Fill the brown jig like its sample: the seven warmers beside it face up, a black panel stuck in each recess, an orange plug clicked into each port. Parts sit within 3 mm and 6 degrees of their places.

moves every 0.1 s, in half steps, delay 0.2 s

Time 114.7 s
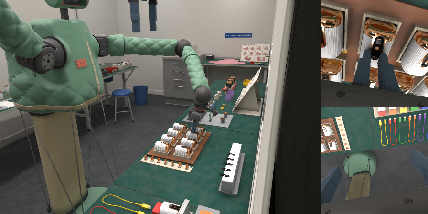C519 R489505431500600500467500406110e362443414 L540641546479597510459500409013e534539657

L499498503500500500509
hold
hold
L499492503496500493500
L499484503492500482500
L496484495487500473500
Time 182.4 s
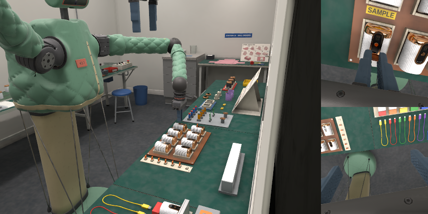C519 R489505431500600500467500406110e363443414 L525636577500600500457500409010e521538695

L496510501
L496508501
L496506501
L499506503
L499506503
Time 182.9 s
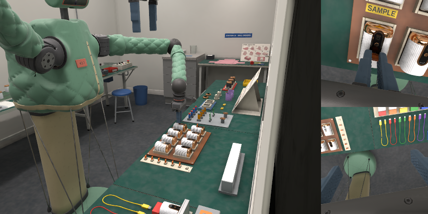C519 R489505431500600500467500406110e363443414 L524639577500600500457500409010e521540695

L499504503
L498504501
hold
hold
hold
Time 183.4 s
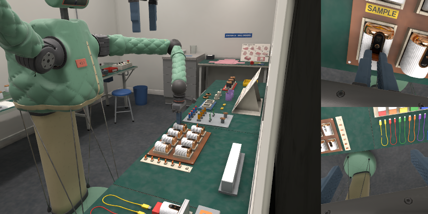C519 R489505431500600500467500406110e363443414 L524640577500600500458500409010e521540695

L499508503
L499514503
L499520503
L499524503
hold
hold
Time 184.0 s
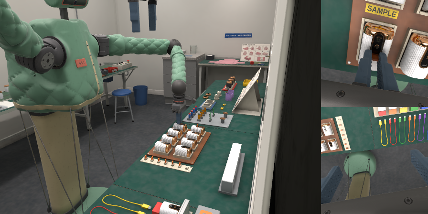C519 R489505431500600500467500406110e363443414 L524641577500600500457500409010e521541695

L499514503
L499506503e504502492
L499498503e504496492
L499492503
L497490503
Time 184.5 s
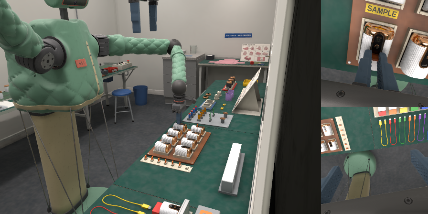C519 R490505431500600500466500406110e363444414 L524641577500600500457500410010e521540694

L497490503
hold
hold
L498496501
hold
